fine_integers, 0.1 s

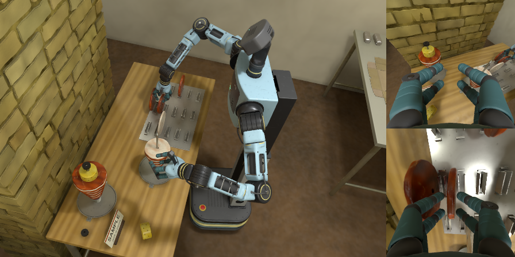R 463 -272 122, 11 -3 -99, -95 28 -12, 22, tips 18 -19 131, 19 19 131, -19 18 132, -19 -19 131. L 451 386 441, 72 -49 -48, -57 -83 0, 26, tips 19 21 131, 19 -21 131, -19 -21 131, -19 21 131. Base. Camera 421 1056 1531, -8 -61 -78, -99 0 10
46342,-27178,12188,-18395,24564,-1455,2198,1833,-1924,13082,1857,1894,13073,-1857,1833,13160,-1857,-1901,13054,45117,38633,44067,23627,-7341,13987,2581,1856,2093,13112,1857,-2109,13122,-1857,-2088,13084,-1857,2097,13078,0,0,0

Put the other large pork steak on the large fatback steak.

46301,-27207,12100,-18378,24556,-1465,2207,1832,-1861,13072,1857,1903,13068,-1857,1841,13156,-1857,-1886,13055,45094,38622,44035,23630,-7345,13986,2563,1856,2139,13123,1857,-2064,13071,-1857,-2119,13071,-1857,2119,13084,0,-6,-2
